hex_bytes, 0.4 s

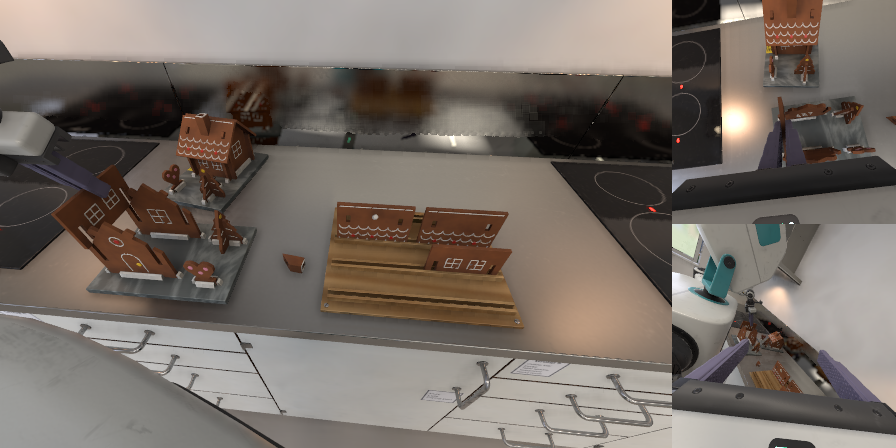R 286 41 -36, -68 7 73, 67 -35 66, 128. L -417 294 387, 4 90 44, 100 0 -9, 7. Base. Head 25 44. Camera 454, 0 70 71, 100 0 0

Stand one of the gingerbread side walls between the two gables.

800800800800800800000767802935800800800F01800800800800800
